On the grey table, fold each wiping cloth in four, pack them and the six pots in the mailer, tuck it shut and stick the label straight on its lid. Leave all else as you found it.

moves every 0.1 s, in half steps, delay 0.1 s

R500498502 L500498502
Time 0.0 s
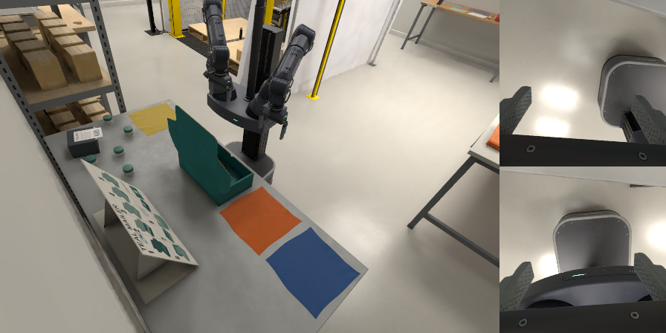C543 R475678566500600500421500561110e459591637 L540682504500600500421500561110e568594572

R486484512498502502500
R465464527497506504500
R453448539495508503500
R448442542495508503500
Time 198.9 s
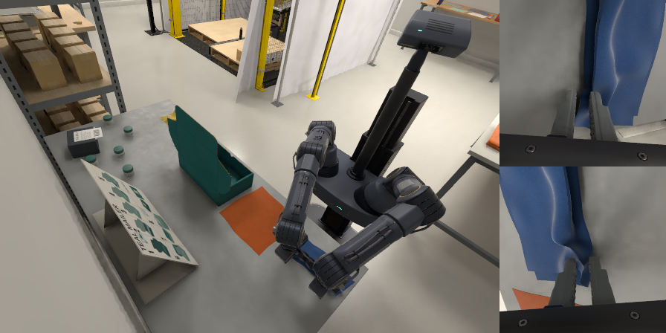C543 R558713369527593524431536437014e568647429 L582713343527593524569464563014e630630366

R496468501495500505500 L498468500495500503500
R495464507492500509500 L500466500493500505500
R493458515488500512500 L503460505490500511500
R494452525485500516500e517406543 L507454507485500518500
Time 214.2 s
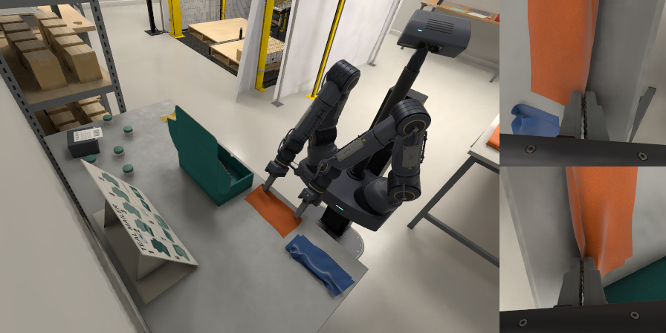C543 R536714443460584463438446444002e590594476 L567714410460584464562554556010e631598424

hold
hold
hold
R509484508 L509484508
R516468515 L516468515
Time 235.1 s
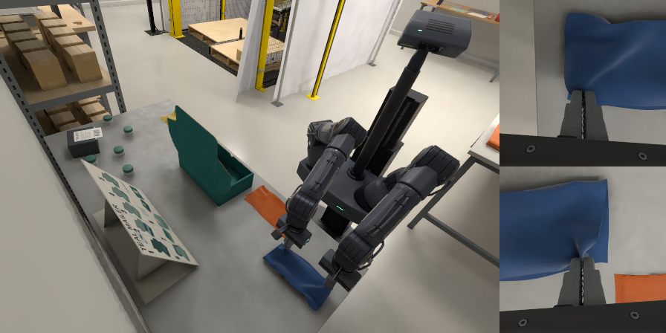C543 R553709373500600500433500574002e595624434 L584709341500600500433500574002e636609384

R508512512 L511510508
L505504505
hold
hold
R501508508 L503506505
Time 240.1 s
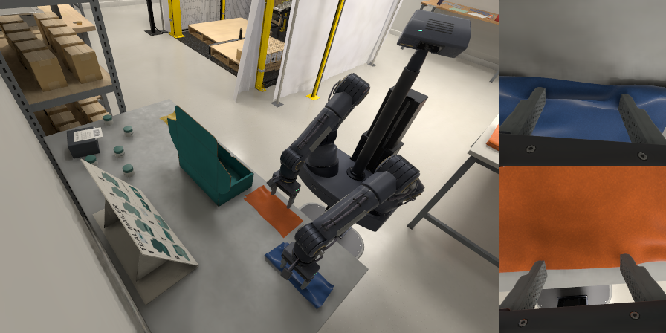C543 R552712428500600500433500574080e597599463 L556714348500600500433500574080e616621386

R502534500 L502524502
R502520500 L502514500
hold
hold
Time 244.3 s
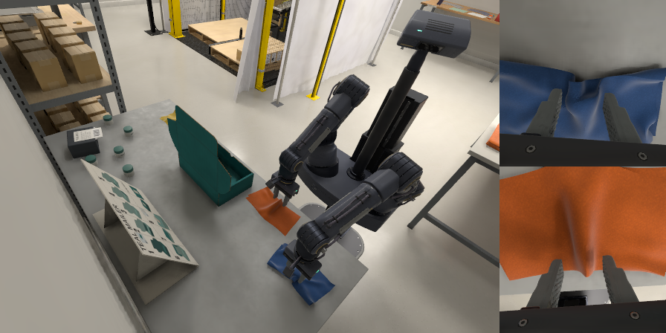C543 R550711426500600500433501574043e596600462 L557711350500600500433500574045e618619387

R466486472 L533486530
L514494514
R500498500500500502500
hold
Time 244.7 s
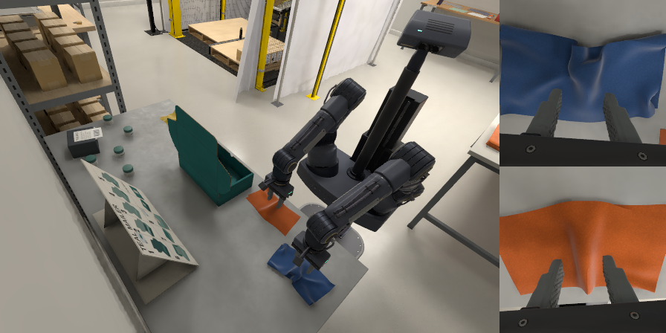C543 R544708421501600500433501574043e593602459 L564708355500600500433500574045e624612390

hold
R500500502
hold
L500500500
hold
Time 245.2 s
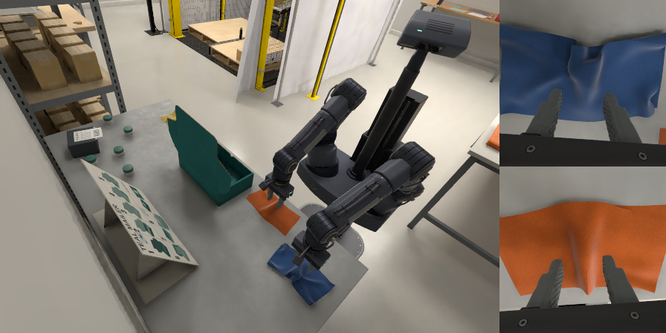C543 R544708420500600500433500574043e594602459 L564708355500600500433500574045e624612390

L502498500
L502498500
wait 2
R501514504500500500510 L498514498500500500507
R501530506 L497530495
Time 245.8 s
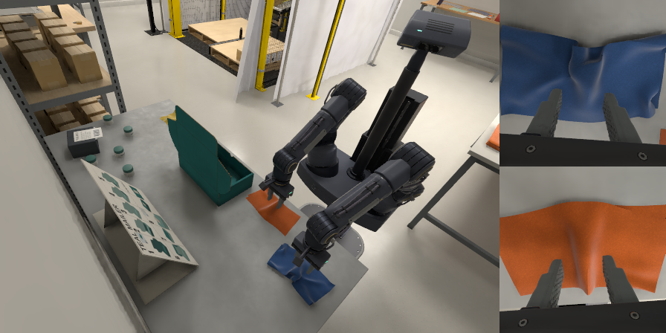C543 R544708420500600500433500574043e594602459 L564708355500600500433500574045e624612390

R499536504 L498536498
R500532502e494516477 L500530500
R502528502 L502528502
R502524502 L502526502
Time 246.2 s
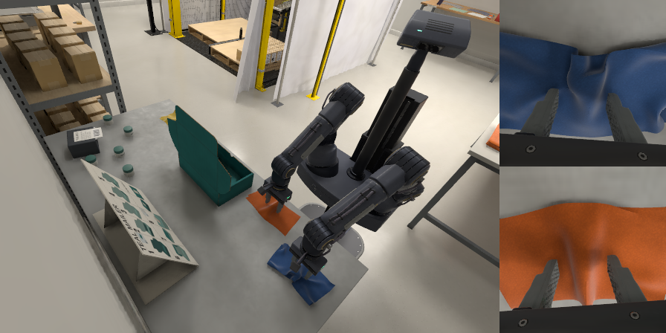C543 R544715421500600500433500574053e592604455 L563715354500600500433500574052e621615388

R502514502
hold
hold
R502504502500500500490 L502502502500500500490
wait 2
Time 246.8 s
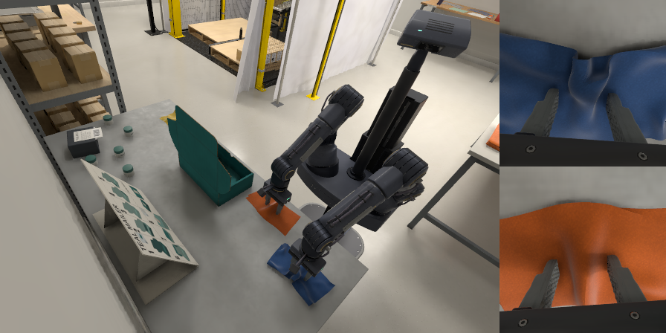C543 R544717421500600500433500574052e591605454 L563717354500600500433500574052e620616388

hold
L502502500500500500497
R502504502500500500497
hold
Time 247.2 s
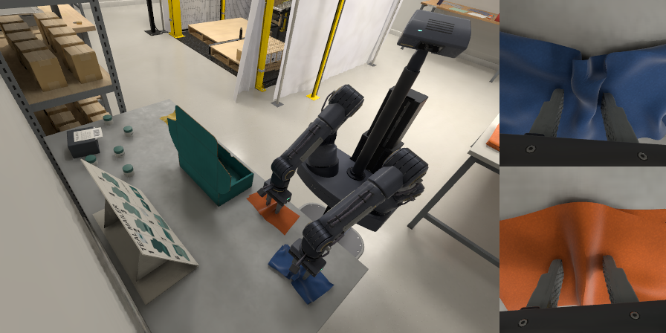C543 R544717421500600500433500574040e591605454 L563717354500600500433500574041e620616388

hold
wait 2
R502504502500500500490 L502502502500500500490
hold
hold
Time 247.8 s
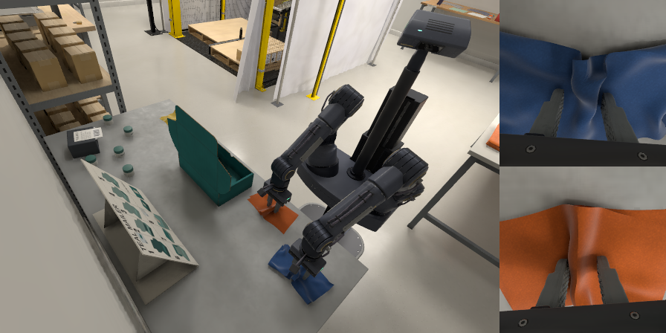C543 R544717421500600499433500574030e591605454 L563717354500600500433500574041e620616388

hold
hold
L502502502500500500497
hold
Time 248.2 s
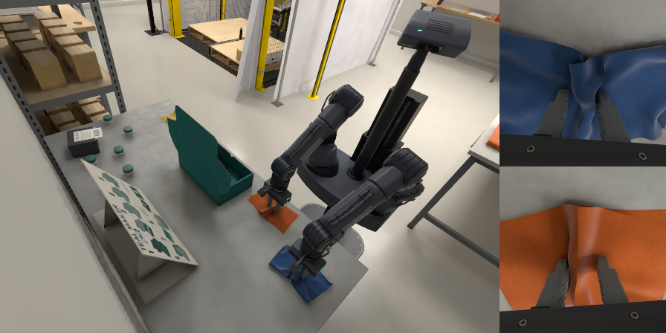C543 R544717421500600499433500574030e591605454 L563717354500600500433500574028e620616388

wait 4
R502504502500500500490 L502502502500500500490
R502504502500500500490
R502504502500500500490
hold
R502504502500500500490
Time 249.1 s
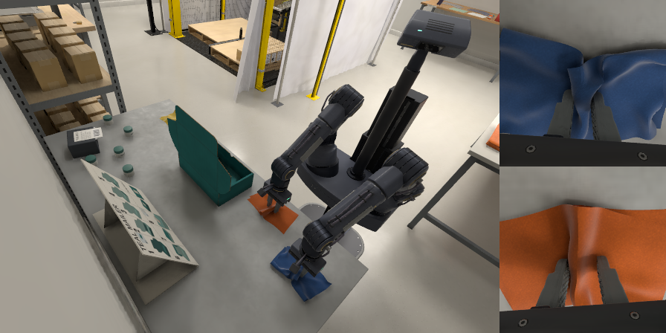C543 R544717421500600499433500574026e591605454 L563717354500600500433500574018e621616388

hold
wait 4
R502500502 L502500500
R500498502 L502496500
R500496502500500500503
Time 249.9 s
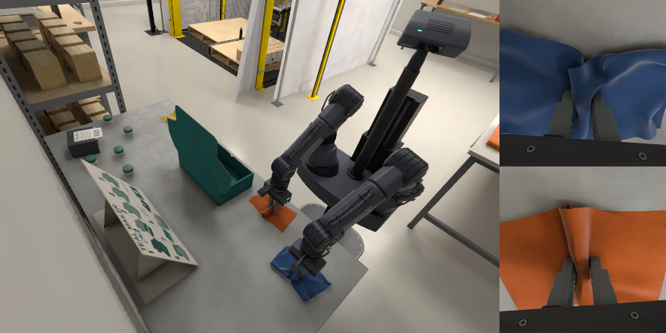C543 R544717421500600499433500574016e591605454 L563717354500600500433500574018e621616388

hold
hold
L500498502
R502500500500500500497
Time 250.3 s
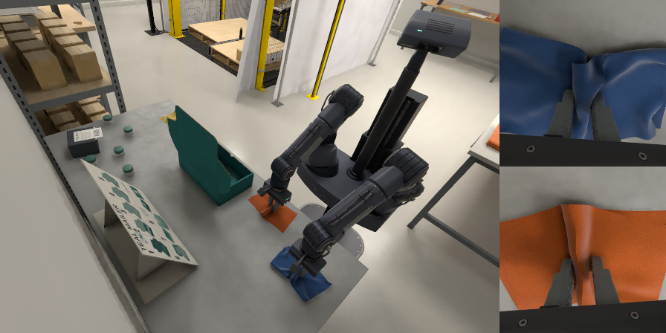C543 R544717421500600499433500574019e591605454 L563717354500600500433500574018e621616388

hold
hold
hold
hold
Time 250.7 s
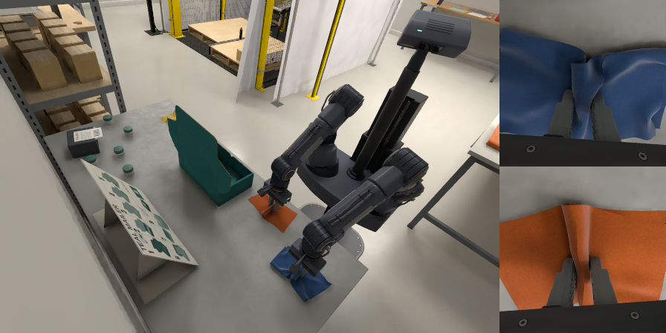C543 R544717421500600500433500574016e591605454 L563717354500600500433500574018e621616388

R502498502500500500492 L502498502500500500491
R502498502500500500492 L502498502500500500491
R502500502500500500495 L502498502500500500491
hold
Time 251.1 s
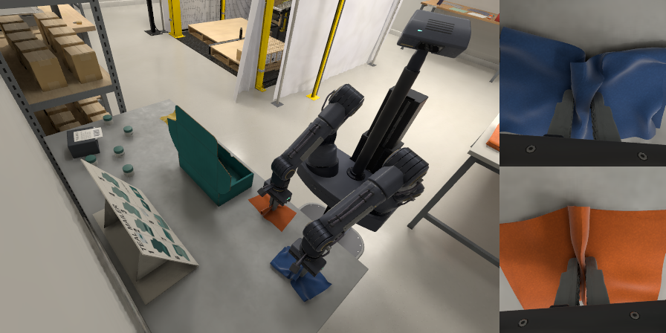C543 R544717421500600500433500574007e591605454 L563717354500600500433500574015e621616388

L500500500500500500495
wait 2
L502500502
hold
L502500500498500500490
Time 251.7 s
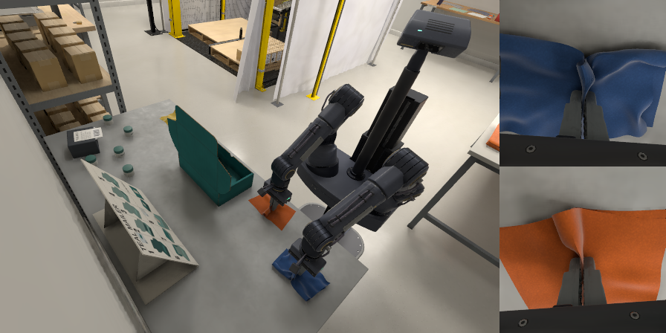C543 R544717421500600500433500574003e591605454 L563717354500600500433500574003e621616388

hold
L502500502500500500500
hold
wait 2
R500478502 L502478502
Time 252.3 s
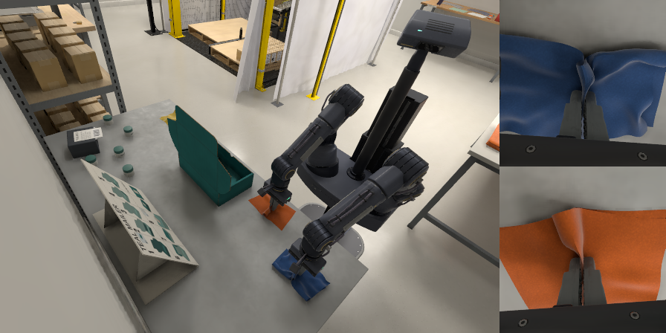C543 R544717421500600500433500574003e591605454 L563717354500600500433500574003e621616388

R500456502 L502454502
R502442502 L500440502
R502442502 L500442500
R500442500 L502444500
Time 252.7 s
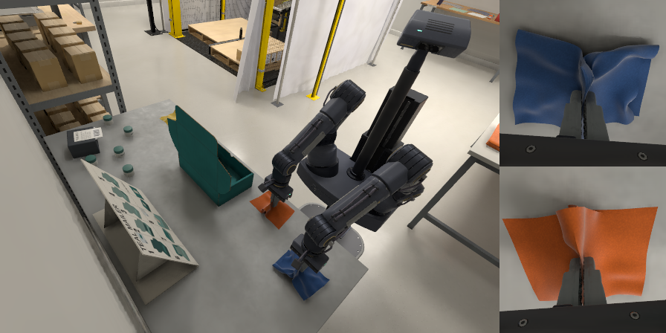C543 R544710421500600499433500574003e593602458 L563710355500600500433500574003e623613389

R498444500 L504444503
R498444500 L503440505
R498444498e512492514 L503442507
R498444498 L505444507
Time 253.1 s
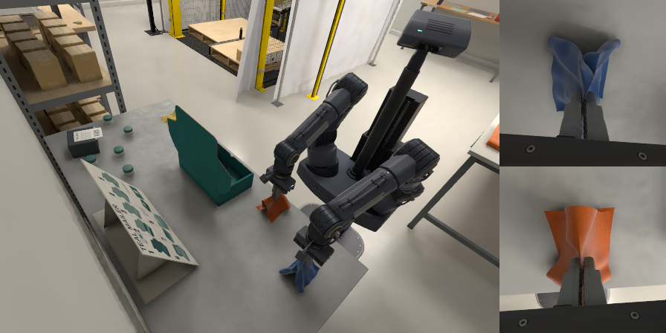C543 R543698421500600499433500574003e595598464 L563698355500600500433500574003e627609391

R498446498 L507446505
R498466500 L505466505
hold
hold
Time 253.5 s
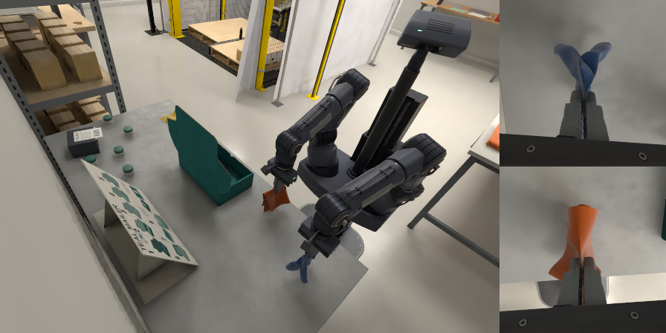C543 R543688420500600499433500574003e597597467 L564688356500600500433500574003e630607393

hold
hold
hold
hold
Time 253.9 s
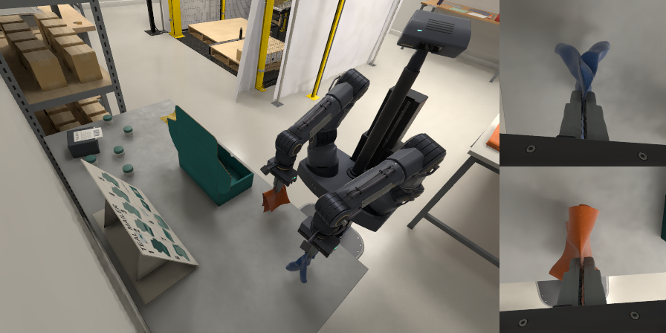C543 R543688420500600500433500574003e597597467 L564688356500600500433500574003e630607393

hold
hold
hold
hold
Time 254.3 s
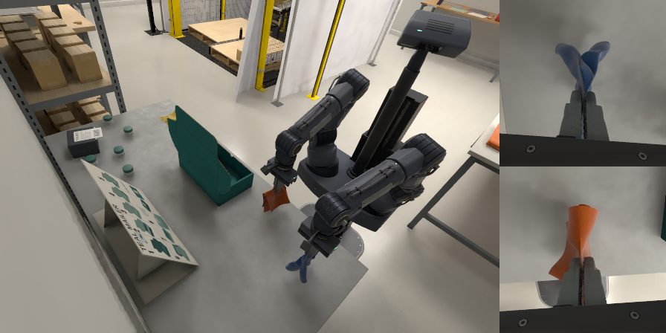C543 R543688420500600500433500574003e597597467 L564688356500600500433500574003e630607393

hold
hold
hold
hold
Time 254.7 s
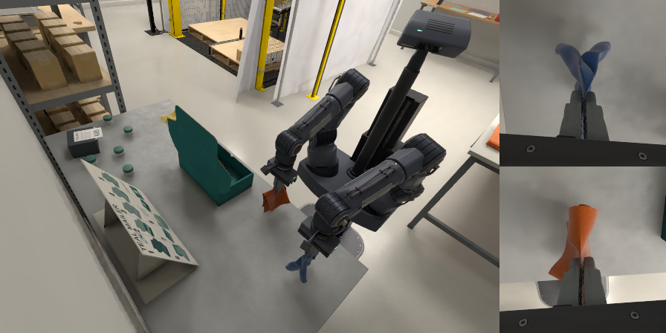C543 R543688420500600500433500574003e597597467 L564688356500600500433500574003e630607393

hold
R474494496496500497500
R447488491493500493500
R435488489491502490500
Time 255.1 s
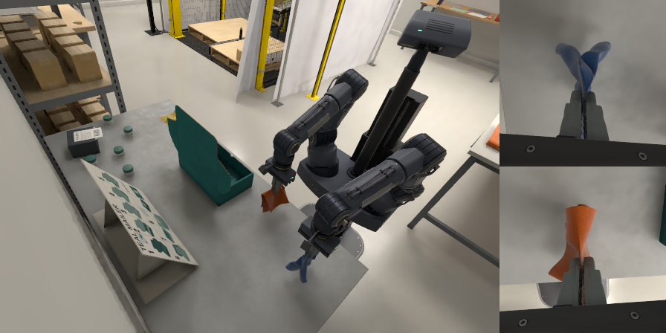C543 R539687419501600498433502574003e596597467 L564688356500600500433500574003e630607393

R439490492491502492500
R444490497489500492500
R447490503489500492500
R454492510489500492500
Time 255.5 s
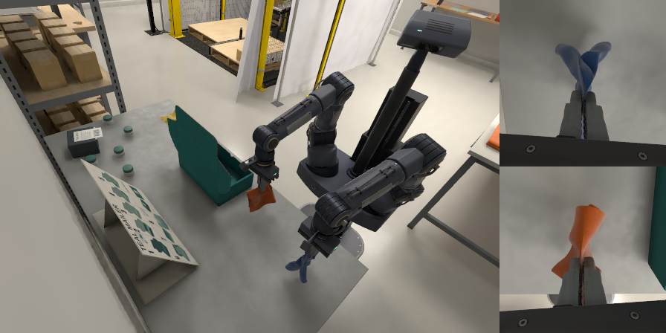C543 R526685418508599492433512574003e584600465 L564688355500600500433500574003e630607393

R459496515489500492500
R464498522491500492500
R467500527491500492500e466508507
R467500529489500492500e466508508
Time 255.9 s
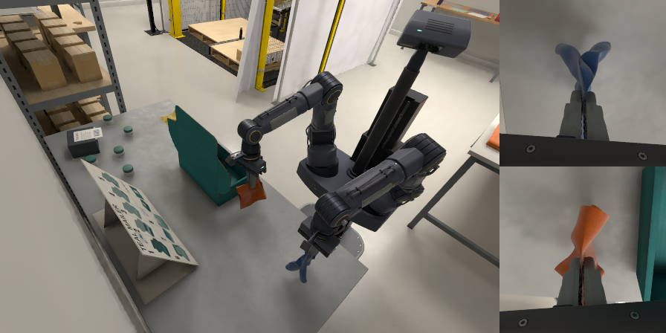C543 R518685421514598485434520573003e575601467 L564688356500600500433500574003e630607393

R466500531489500492500
R466500531489500492500
R469502529491500490500
R469502527491500490500
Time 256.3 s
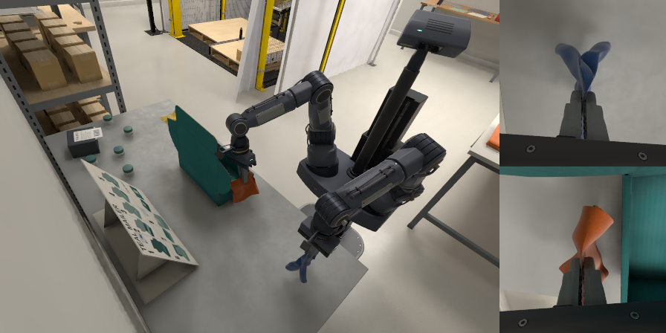C543 R510685427520595478436530571003e568603470 L564688356500600500433500574003e630607393

R471504528491500492500 L502498500
R471504528491500492500
R475506526491500492500
R475508526491500492500
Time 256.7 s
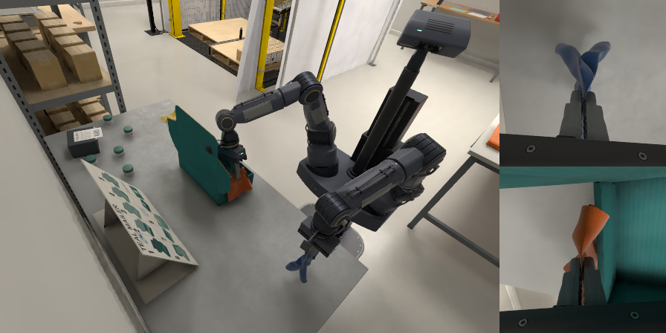C543 R503686433526592472438538568003e560605472 L564688356500600500433500574003e630607393

R477510529491500492500
R477514527491500492500
R479518527493500495500
R481520527493500495500
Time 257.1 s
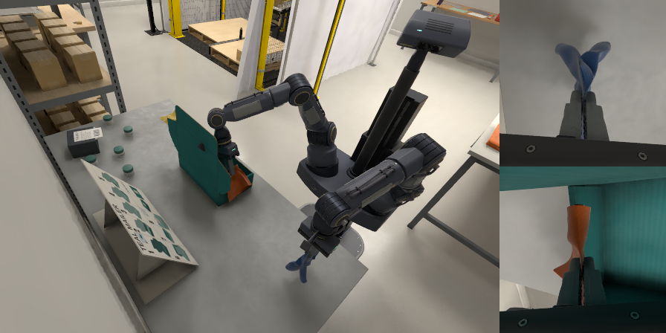C543 R498689438531589466440545566003e553609475 L564688356500600500433500574003e630607393

R484520526493500495500
R489512518495502495500
hold
hold
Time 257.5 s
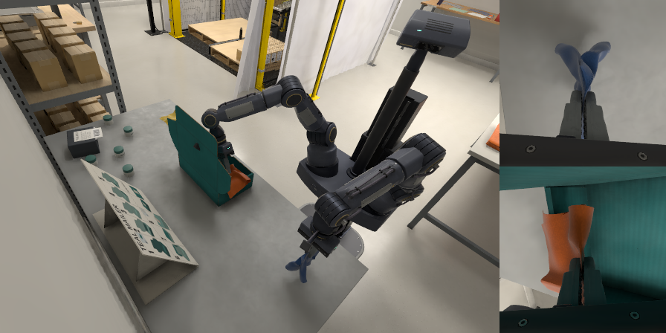C543 R495692443534586463442550564003e547612477 L564688356500600500433500574003e630607393

hold
hold
hold
R504498499
hold
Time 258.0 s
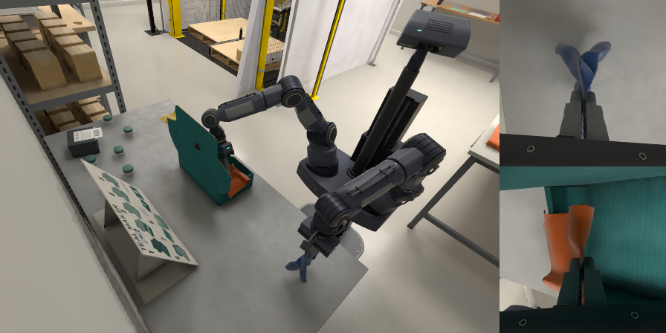C543 R495692443534587463442550564003e547612477 L564688356500600500433500574003e630607393

hold
hold
hold
R492504511498500500500e489512494
R485512520496500497500
